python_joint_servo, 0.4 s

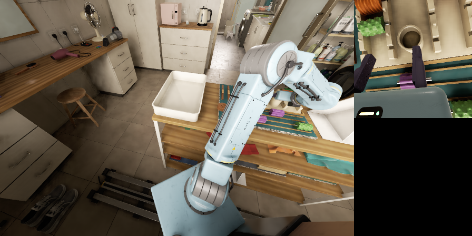R joints 48 32 -52 103 70 68 57, 214 -573 98, 59 -50 -64, -64 -77 0, 66. Torso joints 327. Base. Camera 11 151 493, 60 -28 -75, -43 -91 0
arm.servo_j([0.841, 0.551, -0.916, 1.792, 1.215, 1.183, 0.998])
arm.gripper.move(0.066)
torso.move(0.327)
base.move(0.000, 0.000, 0.000)

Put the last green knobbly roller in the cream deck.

arm.servo_j([1.033, 0.524, -0.907, 1.803, 1.084, 1.334, 0.868])
